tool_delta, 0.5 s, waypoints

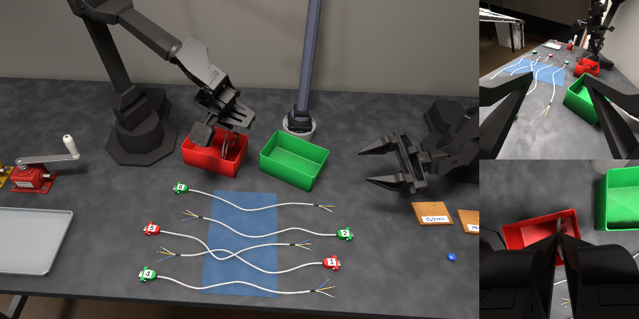R -22 620 649, 13 93 34, 87 7 -49, 2. L 292 602 500, -99 14 -6, -8 -16 98, 66. Camera 1561, 0 76 65, 100 -1 0

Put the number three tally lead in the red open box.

R468459567504494502498
